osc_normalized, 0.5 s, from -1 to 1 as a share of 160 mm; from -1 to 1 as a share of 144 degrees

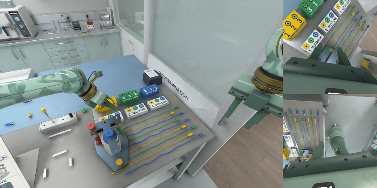R 326 -283 319, -1 0 -100, -76 -65 1, 41. L 493 143 188, 22 -43 -87, -62 -75 22, 50. Base. Head 0 42. Camera 115 0 605, 74 0 -67, 0 -100 0

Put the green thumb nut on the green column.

[0.000, 0.000, 0.000, 0.000, 0.000, 0.000, 0.25, 0.416, 0.742, -0.246, 0.058, 0.009, 0.186, 0.10, 0.000, 0.000, 0.000, 0.000, 0.000]
